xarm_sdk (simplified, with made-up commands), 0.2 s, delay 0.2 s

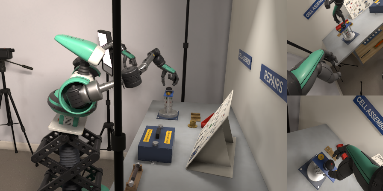R 607 108 217, 1 0 -100, 100 1 1, 48, tips 14 14 125, 24 77 126, 6 77 125, -10 42 58, -22 41 52. L 361 401 262, -1 0 -100, -91 41 1, 34, tips 15 -23 124, 24 -71 125, 6 -71 125, -10 -40 66, -22 -39 60. Base. Camera 283 -1587 629, 9 96 -28, 100 -9 1
right.set_servo_cartesian([606.7, 108.4, 216.6, 179.6, 0.3, 90.5])
right.set_gripper_position(426)
right.move_thumb(14.1, 13.6, 124.5)
right.move_index(24.2, 76.5, 125.6)
right.move_middle(5.9, 77.0, 124.9)
right.move_ring(-9.8, 41.5, 57.8)
right.move_little(-21.9, 40.8, 51.8)
left.set_servo_cartesian([361.3, 400.8, 261.6, 179.7, -0.5, -114.5])
left.set_gripper_position(297)
left.move_thumb(15.3, -22.5, 124.1)
left.move_index(24.0, -70.8, 124.9)
left.move_middle(5.9, -71.4, 125.3)
left.move_ring(-9.9, -40.0, 65.8)
left.move_little(-21.5, -39.4, 59.5)
base.move(0.0, 0.0, 0.0)

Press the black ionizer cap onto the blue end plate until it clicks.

right.set_servo_cartesian([567.7, 108.8, 278.7, 179.5, 0.3, 90.5])
right.set_gripper_position(713)
right.move_thumb(15.1, -1.4, 124.5)
right.move_index(24.2, 94.5, 125.6)
right.move_middle(5.9, 93.9, 125.3)
right.move_ring(-9.8, 40.6, 63.7)
right.move_little(-21.0, 39.5, 57.8)
left.set_servo_cartesian([361.0, 400.6, 261.6, 179.7, -0.5, -114.5])
left.set_gripper_position(295)
left.move_thumb(15.1, -22.5, 124.1)
left.move_middle(6.0, -70.9, 124.6)
left.move_ring(-10.0, -40.0, 65.7)
left.move_little(-21.3, -39.4, 59.5)
